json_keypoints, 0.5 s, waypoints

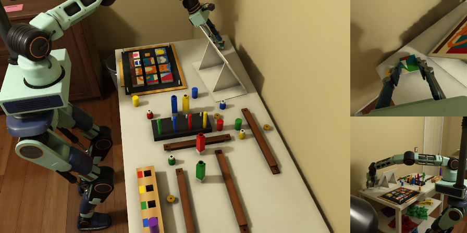R 771 279 846, 52 -23 -82, -40 -91 0, 49. Base. Camera 383 -996 1730, 9 68 -73, 98 -17 -4
{"arm": {"points": [707.9, 307.2, 944.6, 784.8, 310.7, 846.3, 756.9, 247.6, 846.5]}, "base": [0.0, 0.0, 0.000]}

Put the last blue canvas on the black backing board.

{"arm": {"points": [658.0, 273.8, 993.3, 722.3, 310.6, 894.1, 728.0, 249.6, 894.0]}, "base": [-0.1, -0.2, 0.000]}
